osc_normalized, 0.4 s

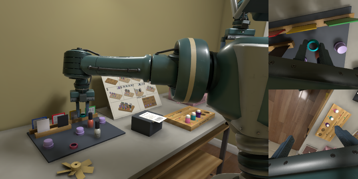R 411 -69 379, 0 0 -100, 0 100 0, 110. L 353 633 62, 1 0 -100, 43 -90 0, 30. Base. Camera -482 317 414, 97 8 -24, 9 -99 5

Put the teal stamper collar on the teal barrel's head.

[0.000, 0.000, 0.000, 0.000, 0.000, 0.000, -1.00, 0.107, -0.476, 0.315, 0.002, 0.005, -0.142, 0.65, 0.000, 0.000, 0.000]
